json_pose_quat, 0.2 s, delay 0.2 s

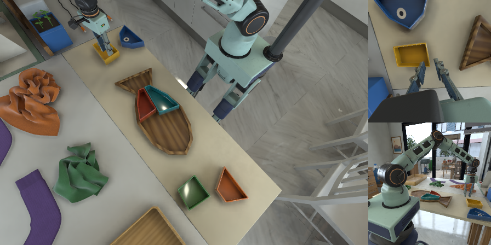R 459 -405 893, -1 1 -100, -24 97 2, 30. Base. Camera 652 284 1576, -32 -23 -92, -76 65 10
{"arm": {"position": [0.459, -0.405, 0.893], "rotation": [0.006, 0.123, -0.992, -0.007], "gripper": 0.030}, "base": [0.000, 0.000, 0.000]}

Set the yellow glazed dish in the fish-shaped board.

{"arm": {"position": [0.448, -0.502, 0.887], "rotation": [0.006, 0.020, -1.000, -0.002]}}
